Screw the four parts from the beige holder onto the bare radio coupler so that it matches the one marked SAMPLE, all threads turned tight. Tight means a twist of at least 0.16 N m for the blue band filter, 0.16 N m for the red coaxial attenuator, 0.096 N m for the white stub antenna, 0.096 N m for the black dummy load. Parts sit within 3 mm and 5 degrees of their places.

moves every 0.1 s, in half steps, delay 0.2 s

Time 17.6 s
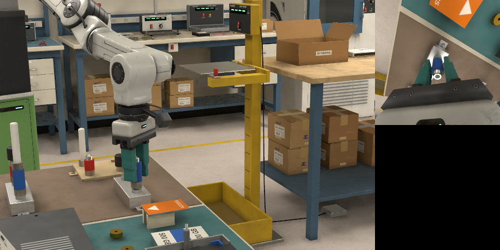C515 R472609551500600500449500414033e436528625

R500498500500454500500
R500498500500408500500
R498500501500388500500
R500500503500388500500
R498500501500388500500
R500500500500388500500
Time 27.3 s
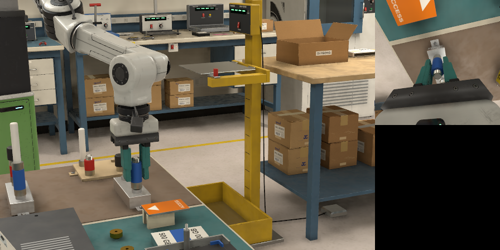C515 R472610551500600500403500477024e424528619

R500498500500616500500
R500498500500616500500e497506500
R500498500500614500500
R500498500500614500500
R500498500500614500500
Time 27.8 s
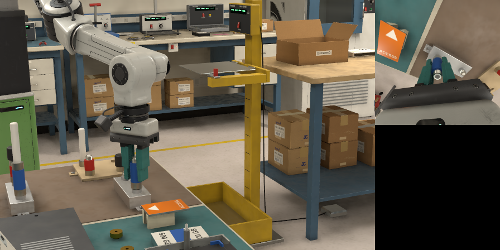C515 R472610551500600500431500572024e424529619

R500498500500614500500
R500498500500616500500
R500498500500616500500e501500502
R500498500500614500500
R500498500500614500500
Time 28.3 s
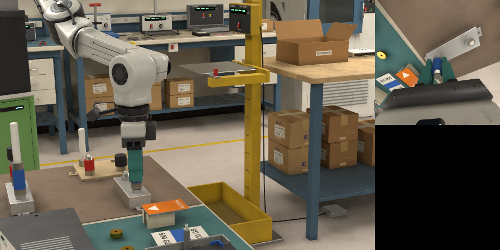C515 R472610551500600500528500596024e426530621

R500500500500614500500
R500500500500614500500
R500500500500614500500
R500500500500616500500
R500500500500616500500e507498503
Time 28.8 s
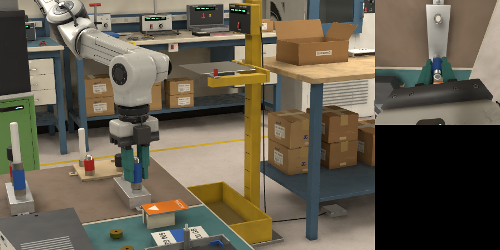C515 R472610551500600500597500525024e428531622

R500500500500614500500
R500500500500614500500
R500500500500614500500
R500500500500614500500
R500500500500614500500e512496504
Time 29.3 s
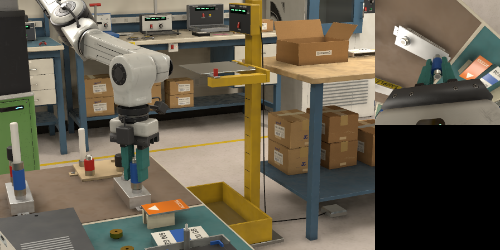C515 R472610551500600500570500429024e431531623

R500500500500616500500
R500500500500616500500e516492506
R500500500500614500500
R500500500500614500500
R500500500500604500510
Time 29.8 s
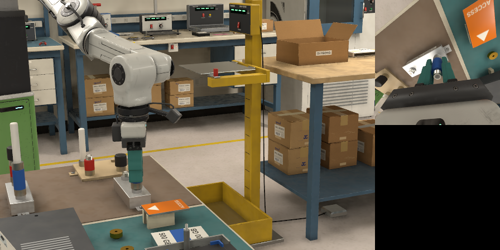C515 R472610551500600500484500401024e435529625

R500500500500564500509
hold
hold
R500500500500500500500
Re506494501
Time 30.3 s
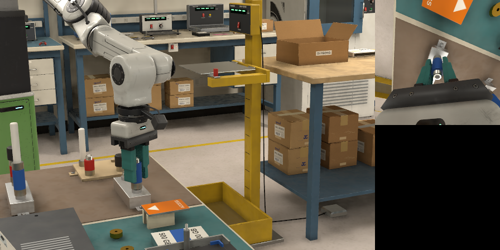C515 R472610551500600500439500421033e437527625

hold
hold
hold
hold
R498498501500492500500
R498498501500456500500
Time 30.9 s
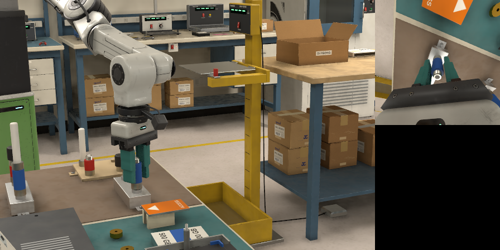C515 R472610551500600500439500421033e438526626

R501498502500418500500e489512498
R500500500500398500500
R499500498500394500500e464526491
R500498500500392500500
R500500503500392500500
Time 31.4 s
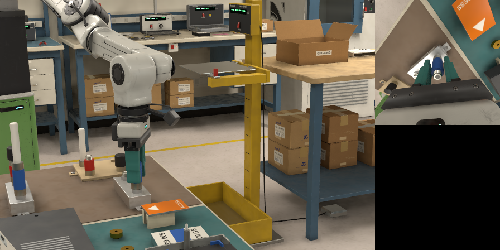C515 R472610551500600500503500400033e435529625

R501500502500394500500
R498500501500394500500e494498492
R500498500500392500500e494496492
R499498498500392500500e490498492
R500498500500394500500
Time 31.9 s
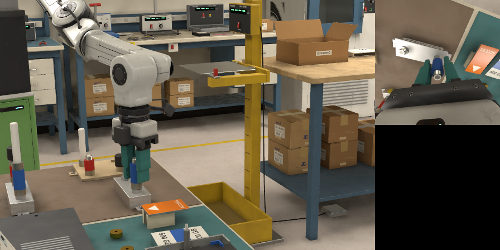C515 R472610551500600500590500456033e430531623

R498498501500394500500
R498500501500392500500
R499500498500392500500
R500498500500394500500
R501498502500394500500
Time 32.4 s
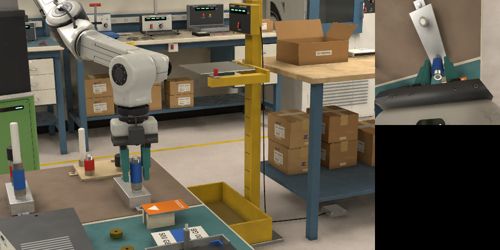C515 R472610551500600500587500550033e427531622

R498500501501392502500
R500498500500392500500
R500498500500394500500e490494492
R498500501500394500500
R500498500500392500500
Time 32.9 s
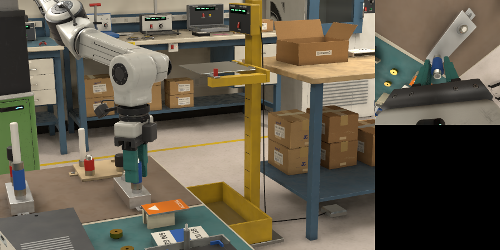C515 R472610551500600500508500600033e426530621

R500500500500392500500
R502498499500394500500
R500500500500394500500
R501500502500392500500
R498500501500392500500
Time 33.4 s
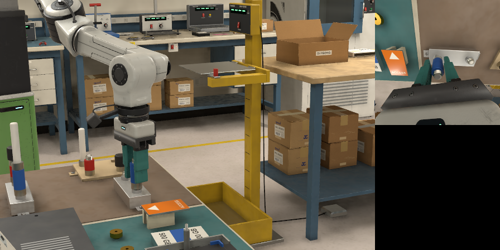C515 R472610551500600500422500562033e426529620

R500498500500394500500e491490494
R500498500500394500467
R500498500500392500500
R500500500500408500500
R500500500500482500500
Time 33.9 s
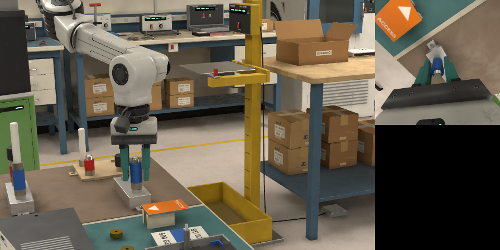C515 R472610551500600500402500479033e425527619

R500500500500564500500
R500500500500606500500
R500500500499614498500
R500500500500616500500e493502500
R500500500500616500500
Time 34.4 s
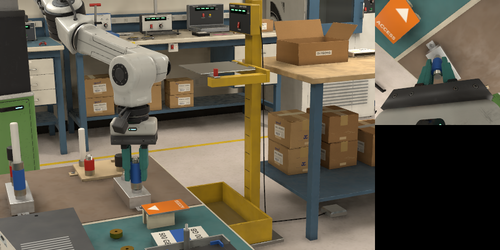C515 R472610551500600500406500534024e425529620

R500500500500616500500
R500500500500614500500
R500500500500614500500
R500500500500614500500
R500500500500616500500
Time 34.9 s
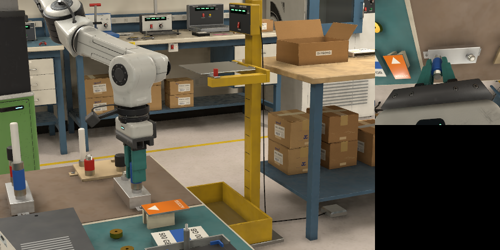C515 R472610551500600500472500596024e426530620

R500500500500616500500e504500502
R500500500500614500500
R500500500500614500500
R500500500500614500500
R500500500500614500500
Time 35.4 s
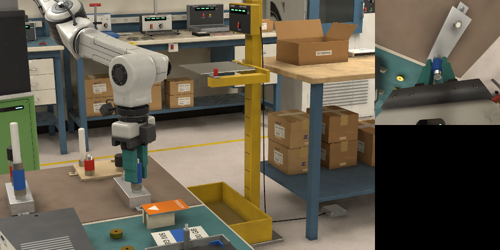C515 R472610551500600500569500572024e427531621

R500500500500616500500
R500500500500616500500
R500500500500614500500
R500500500500614500500
R500500500500616500500e519490503
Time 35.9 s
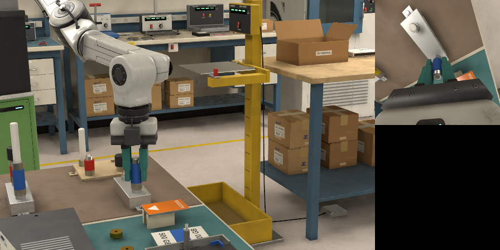C515 R472610551500600500597500477024e430531623

R500500500500614500500
R500500500500608500500
R500500500500604500500
R500500500500604500500
R500500500500610500500
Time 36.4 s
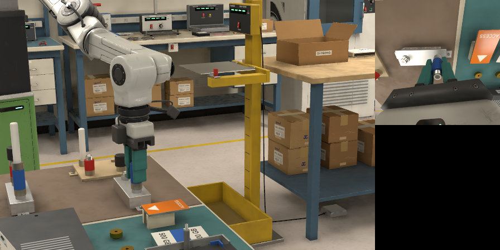C515 R472610551500600500533500406024e435528625

R500500500500614500500
R500500500500614500510e506492501
R500500500500582500509
R500500500500536500500
hold
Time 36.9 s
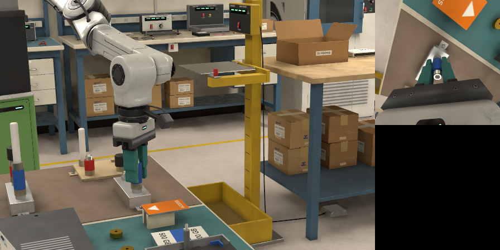C515 R472610551500600500443500418027e438526626

R497498500500500500500
hold
hold
R500500500
hold
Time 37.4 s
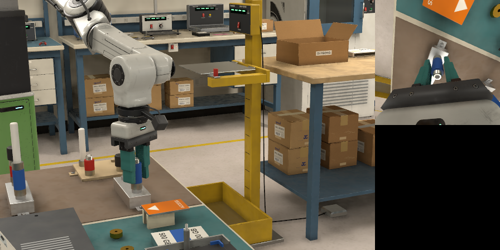C515 R472610551500600500440500420033e438526626

hold
hold
R500500500500454500500e500500500
R500500500500412500500
R500498500500414500500e463526489
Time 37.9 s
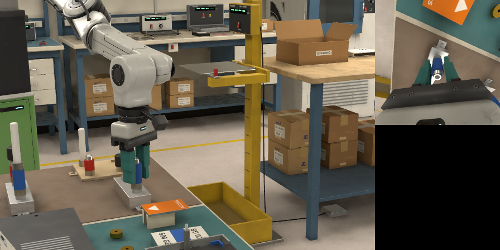C515 R472611551500600500450500413033e438526625

R500498503500440500500
R498500501500454500500
R500500500500456500500
R502498499500452500500
R498498501500430500500
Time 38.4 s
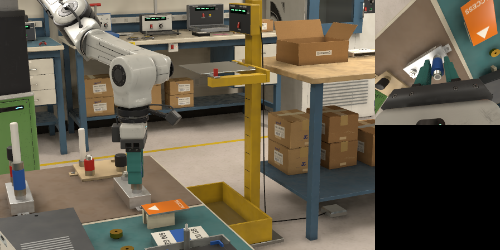C515 R472610551500600500507500400033e432530624

R501498502502404499500
R498500501500390500500
R500496500500386500500e484500491
R497502502500386500500
R502498499500384500500
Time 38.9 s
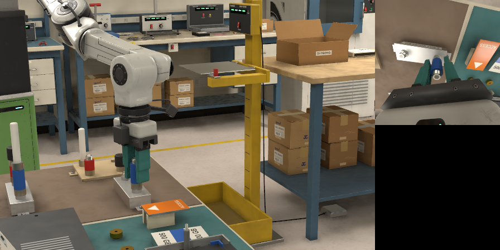C515 R472611551500600500579500439033e429531623

R498500501501384502500
R500496500500386500500
R497500500500386500500e484496491
R500500500500386500500
R502498499500386500500
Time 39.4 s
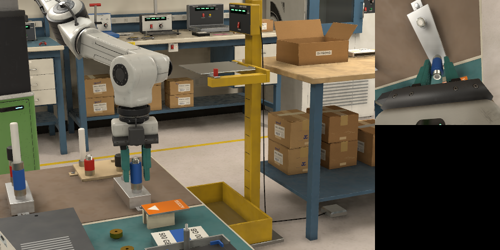C515 R471611551500600500592500538033e426530621

R500498500500386500500
R498498501500384500500
R498500501500384500500
R500500500500386500500e498492494
R500500500500386500500
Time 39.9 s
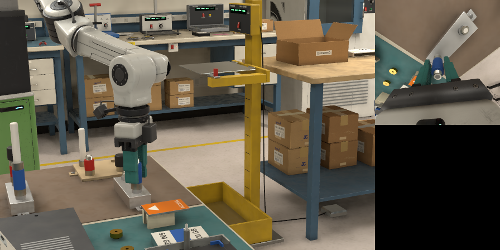C515 R472610551500600500513500599033e425529620

R500498500500386500500
R500498500500386500500
R500498500500386500500
R500500500500384500467
R500500500500384500500
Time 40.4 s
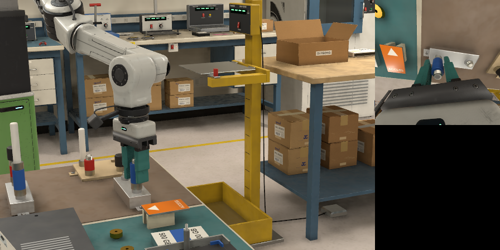C515 R472610551500600500415500553033e425528619

R501498502500394500500e494492495
R501498502500466500500
R500498500500550500500
R500498500500598500500
R500500500500608500500
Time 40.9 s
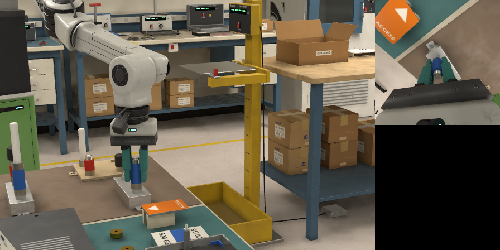C515 R472610551500600500402500519024e425527619

R500500500500608500500
R500500500500608500500
R500500500500608500500e496500498
R500500500498608501500
R500500500500608500500
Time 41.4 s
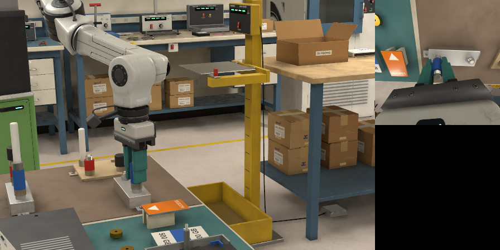C515 R472610551500600500462500592024e425528620

R500500500500608500500
R500500500500608500500
R500500500500608500500
R500500500500606500500
R500500500500606500500
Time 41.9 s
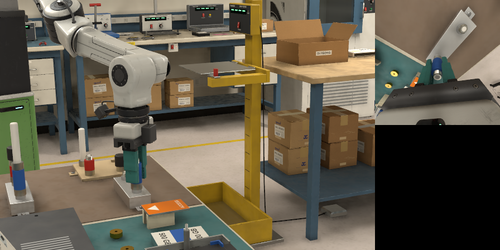C515 R472611551500600500556500583024e425530620

R500500500500608500500e512498504
R500500500500608500500
R500500500500608500500
R500500500500608500500
R500500500500610500500e513496505
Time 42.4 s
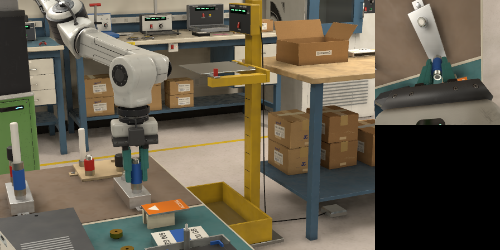C515 R472611551500600500600500491024e427530622

R500500500500610500500
R500500500500610500500e511498505
R502500503500610500500
R501500502500612500500
R501500502500612500500e527492508
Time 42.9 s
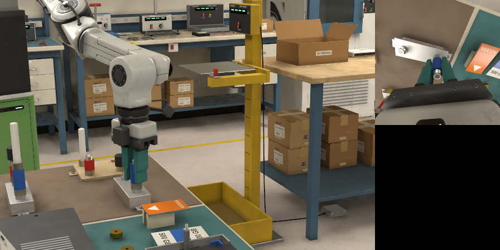C515 R471611551500600500549500413025e429531623

R501500502500612500500e523490508
R504500502500606500500
R503500500500572500500
R500500500500532500500
R498500501
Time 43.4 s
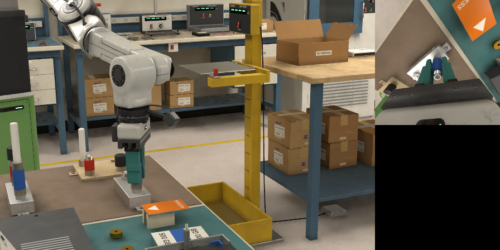C515 R472611551500600500475500403024e435528625

hold
R498500501500502500524
hold
hold
hold
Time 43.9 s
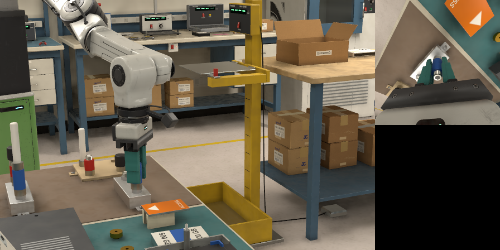C515 R472611551500600500472500404024e436528625

hold
hold
hold
hold
hold
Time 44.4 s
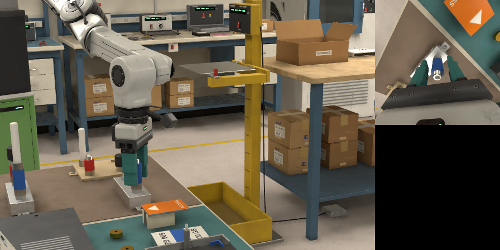C515 R472611551500600500471500404048e436528625

hold
R500498500500454500500
R500498500500408500500e468516489
R498500501500388500500
R498500501500386500500
R501500502500384500500e493500493
R500498500500386500500
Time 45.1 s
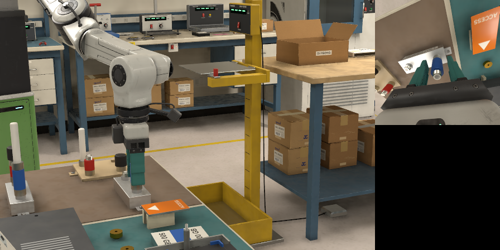C515 R472611551500600500552500414048e430530623

R498498501500386500500
R498500501500386500500e491498491
R500500500500386500500e497494492
R500498500500386500500
R500498500500384500500
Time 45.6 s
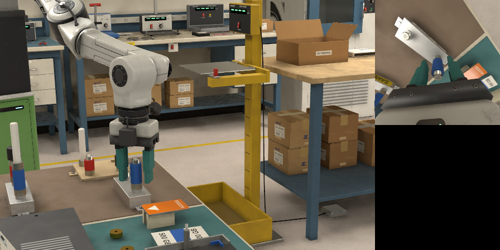C515 R472611551500600500600500491048e428530622

R500498500500384500500
R500498500500386500500
R497500500500386500500e495492493
R500500500500386500500
R500494500500390500500
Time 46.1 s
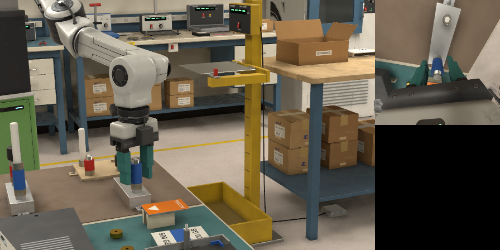C515 R472611551500600500549500587048e426529620

R501474502500414500500
R498450501500442500500
R495426503500458500500e435478467
R492416510500460500500e430472466
R476438532501462502500
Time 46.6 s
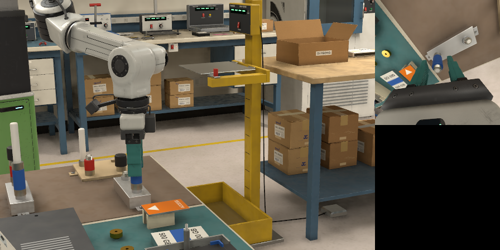C515 R472601551500600500491500600048e416526616

R459468553501466502500
R446492569500466500500
R442502577502464499500e389530505
R440510581503462500500e396524512
R440510581503460500500
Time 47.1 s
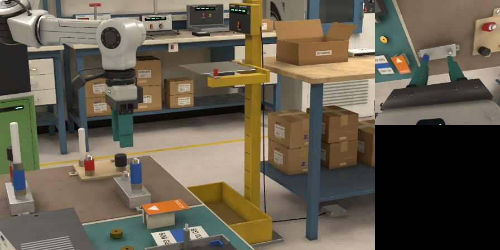C515 R461593565500600499458501591048e389530613

R439512584503460500500
R441512583501460502500
R443514579501460502500
R446518572503460500500e431510526
R455524558503460500500
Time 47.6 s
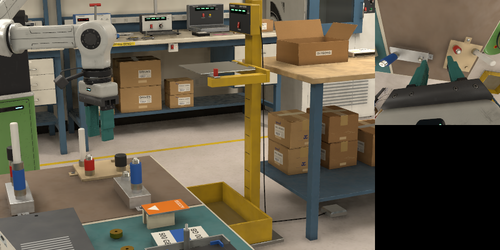C515 R446596586500600499428501569048e366536619

R468530542500460500500
R483530524500470500500
R492526510
R498518501
R500512500
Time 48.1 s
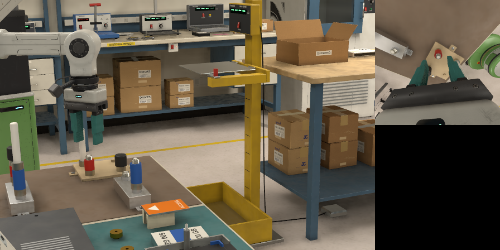C515 R439603596500600499411500546048e357537623

R501506502
hold
hold
R500502500
R500518500
R500534500
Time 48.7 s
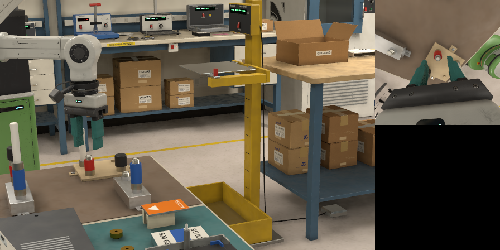C515 R439604596500600500412500547048e358538624

R498542501
R500540500
R498536501
R500530500500500500460
R500520500500500500460
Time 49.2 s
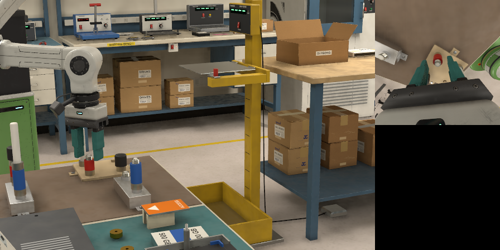C515 R439613596500600500412500547048e359543626

R501512502500500500460
hold
R500500500500500500460
hold
hold
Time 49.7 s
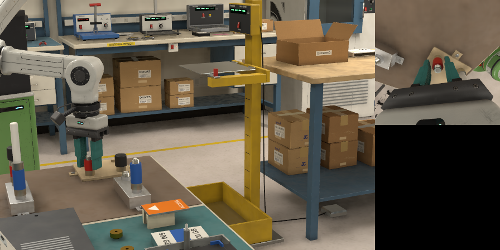C515 R439617596500600500412500547025e360544627

hold
hold
R500484500
R502466499500496500500
R512448489500482500500
R526438477500468500500
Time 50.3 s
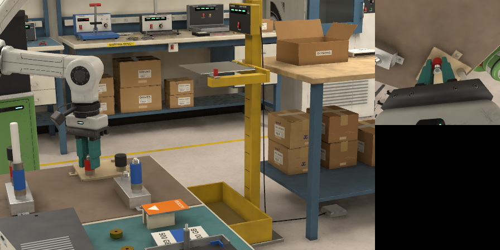C515 R439614596500600500411500546024e359543626

R541438461500462500500
R553448451500460500500
R560458446500460500500
R560462443500460500500e570452464
R560466443500460500500e573454468
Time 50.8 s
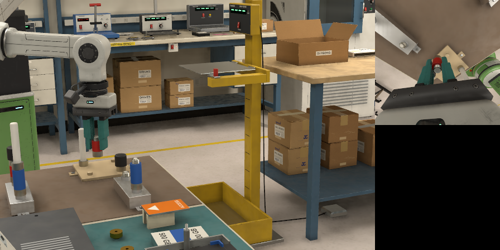C515 R448601587500600500402500518024e370531616

R560472446499460498500e572464477
R548490457499460498500e560478488
R533506467499462498500
R517518483500476500500
R504518495
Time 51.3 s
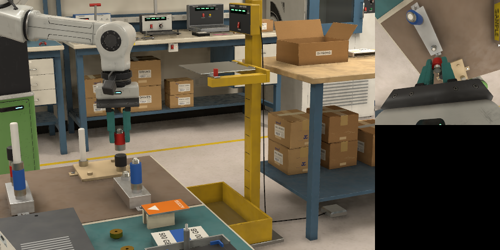C515 R463596573500600500402500478024e387523611

R500514500
R497510500
hold
hold
hold
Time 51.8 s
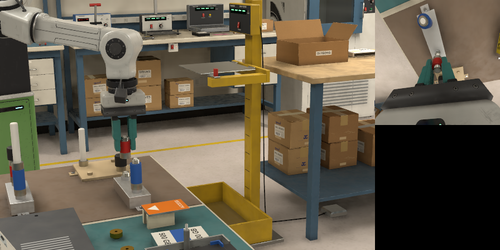C515 R464600572500600500403500475024e389524611

R500516503
R500532503
R500536503
R500528500
R500522500
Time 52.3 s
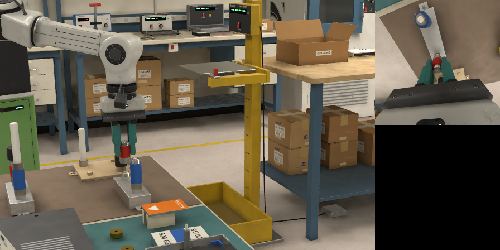C515 R464604572500600501403500475024e390527612

R500518500
R500514500
R500510500
R500506500
hold
